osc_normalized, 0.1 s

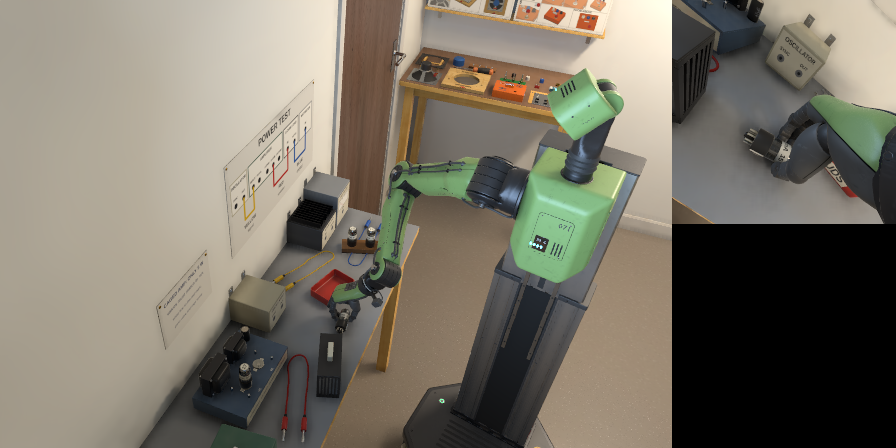R 221 -458 21, 0 1 -100, 30 -96 -1, 23, tips 14 27 124, 24 65 126, 6 65 126, -10 42 59. Base. Camera 1237 104 1300, -67 -40 -63, -54 84 4

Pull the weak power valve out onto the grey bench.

[0.000, 0.000, 0.000, 0.000, 0.000, 0.000, 0.83, -0.004, -0.016, 0.005, 0.004, 0.012, 0.003, 0.000, 0.000, 0.000, 0.000, 0.000, 0.000, 0.000, 0.000, 0.000]
